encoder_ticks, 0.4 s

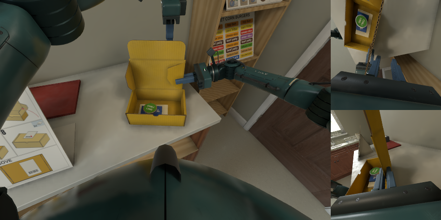R joints 72 35 -87 65 -17 60 -98, 556 -53 126, -4 98 -21, 100 4 0, 7. L joints 110 -8 -102 34 -72 92 -46, 601 -14 271, 14 0 -99, 99 5 14, 30. Torso joints 409. Base. Head 0 50. Camera 106 0 473, 64 0 -77, 0 -100 0
2864,2441,1058,2782,1853,2729,930,7,3300,1962,887,2438,1229,3097,1525,30,409,0,0,2048,2048,2618

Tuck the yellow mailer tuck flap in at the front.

2864,2441,1058,2783,1853,2729,930,7,3305,1988,903,2489,1245,3118,1498,49,409,0,0,2048,2047,2617
